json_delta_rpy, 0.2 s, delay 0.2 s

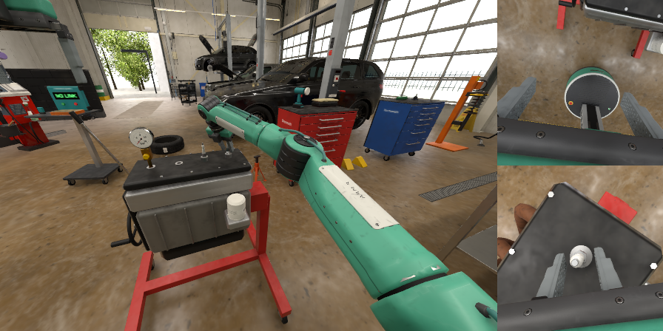R 847 -162 47, 30 -31 -90, -71 -70 0, 37. L 615 237 336, 0 0 -100, 0 -100 0, 110. Camera 142 -28 336, 84 -28 -47, -32 -95 0

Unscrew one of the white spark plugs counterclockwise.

{"right": {"position": {"x": 0.1, "y": 0.7, "z": -0.1}, "rotation": {"roll": 0.0, "pitch": 0.1, "yaw": 0.3}, "grip": 0.00}, "left": {"position": {"x": 0.0, "y": 0.1, "z": 0.0}}}
